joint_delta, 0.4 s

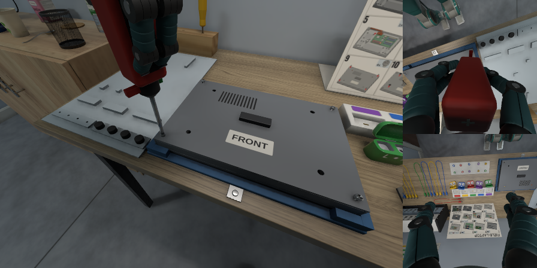R joints 150 92 -101 89 -61 115 119, 398 -388 484, 0 0 -100, 0 100 0, 126, tips 0 -75 146, 12 74 147, -12 74 147. L joints 79 64 -54 138 -89 97 159, 315 160 177, -1 -1 -100, 36 93 -1, 35, tips 0 26 144, 12 -25 146, -12 -25 146. Torso joints 454. Base. Head 22 49. Camera 179 29 237, 61 24 -75, 37 -93 0

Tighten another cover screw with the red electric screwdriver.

R499500500500500499500500 L504503507499511500497485t500456476i500540480m500539480 B500500500
